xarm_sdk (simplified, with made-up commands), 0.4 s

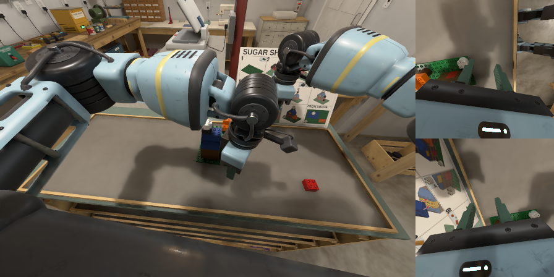R 631 -145 117, 0 0 -100, -100 -2 0, 45. L 387 -27 102, 0 0 -100, -93 37 0, 44. Base. Head 10 49. Camera 185 13 441, 65 11 -75, 17 -99 0
right.set_servo_cartesian([631.1, -145.0, 117.3, -180.0, 0.1, -88.8])
right.set_gripper_position(344)
left.set_servo_cartesian([387.3, -27.3, 102.3, 179.9, 0.2, -111.6])
left.set_gripper_position(343)
base.move(0.0, 0.0, 0.0)
head.move(9.8, 48.8)

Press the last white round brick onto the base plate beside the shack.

right.set_servo_cartesian([631.2, -145.0, 117.2, -180.0, 0.1, -88.7])
left.set_servo_cartesian([364.6, -33.0, 107.2, 179.9, 0.2, -111.6])
base.move(0.0, -0.1, 0.0)
